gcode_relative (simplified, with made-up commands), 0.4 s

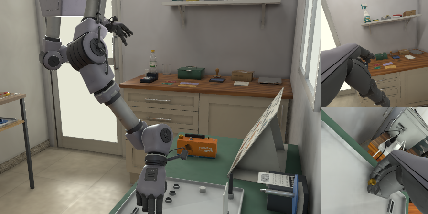R -30 -621 20, 0 0 -100, -71 -71 0, 16, tips 15 31 125, 22 62 126, 5 61 126, -11 40 66, -27 38 59. L 438 332 452, 62 -12 -77, -64 -66 -41, 96, tips 15 13 123, 26 -106 124, 5 -107 125, -16 -106 122, -40 -102 103. Base. Camera -487 -1280 550, 56 79 -26, 81 -58 -1

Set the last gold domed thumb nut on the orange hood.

T1 G91 G1 X0.0 Y0.0 Z0.0 A0.0 B0.0 C0.0 S0.5
T1 M100 (thumb) 1.8 12.5 -4.6
T1 M100 (index) -0.4 -3.3 -1.6
T1 M100 (middle) 0.0 -3.3 -2.7
T1 M100 (ring) 0.1 0.0 -3.1
T1 M100 (little) 0.3 0.1 -3.1
